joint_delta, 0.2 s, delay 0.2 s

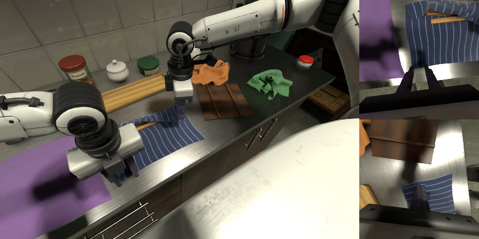R joints 109 48 -119 105 -81 73 -13, 452 -244 924, 0 0 -100, -91 43 0, 0. L joints 100 12 -104 109 95 -75 -84, 345 -6 923, 1 0 -100, 0 -100 0, 36. Torso joints 384. Base. Head -32 50. Camera 135 -41 1348, 54 -34 -77, -53 -85 0

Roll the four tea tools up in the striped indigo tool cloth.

R499499499500500500501500 L514505517490526481515500 B500500500 E501500
